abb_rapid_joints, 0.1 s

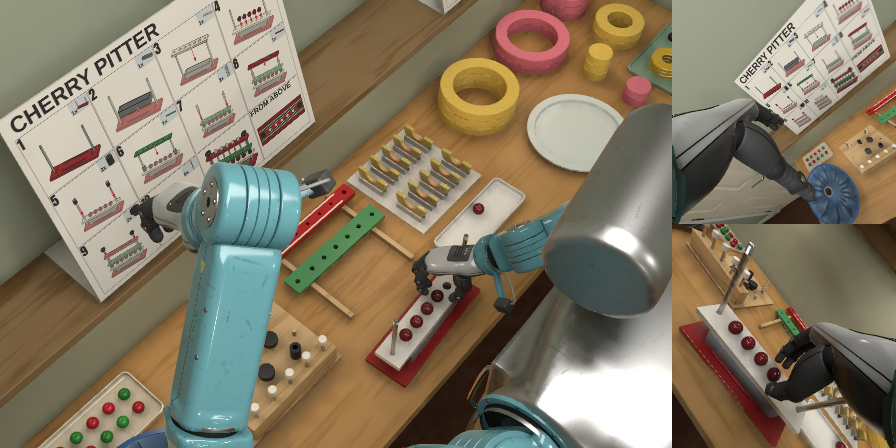R joints 24 45 -67 132 1 -73 60, 332 -119 82, 7 2 -100, 95 30 7, 33, tips 15 21 125, 24 69 125, 7 69 125. L joints 125 54 -61 99 91 -115 44, 389 299 617, 0 0 -100, -100 0 0, 96, tips 15 12 123, 21 -106 124, 4 -106 125. Torso joints 439. Base. Camera -44 588 1383, 38 -44 -82, -76 -65 0
T_ROB_R: MoveAbsJ [23.9,44.6,-67.4,131.6,1.1,-73.1,60.5], vmax, fine, tool0;
T_ROB_R: g_MoveTo 33.2;
T_ROB_R: Set_thumb [14.8,20.6,124.9];
T_ROB_R: Set_index [23.6,68.6,125.5];
T_ROB_R: Set_middle [6.5,68.9,125.2];
T_ROB_L: MoveAbsJ [124.8,54.0,-61.2,98.7,91.1,-115.1,44.3], vmax, fine, tool0;
T_ROB_L: g_MoveTo 96.0;
T_ROB_L: Set_thumb [15.1,12.0,123.1];
T_ROB_L: Set_index [21.2,-105.7,124.2];
T_ROB_L: Set_middle [4.1,-106.2,125.3];
Set_torso [439.3];
Set_base [0.0,0.0,0.0];

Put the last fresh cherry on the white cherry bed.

T_ROB_R: MoveAbsJ [28.9,48.0,-65.2,135.9,10.5,-72.7,54.9], vmax, fine, tool0;
T_ROB_R: g_MoveTo 29.3;
T_ROB_R: Set_thumb [14.8,24.1,124.9];
T_ROB_R: Set_middle [6.5,68.3,125.1];
T_ROB_L: MoveAbsJ [124.8,53.9,-61.2,98.7,91.0,-115.1,44.3], vmax, fine, tool0;
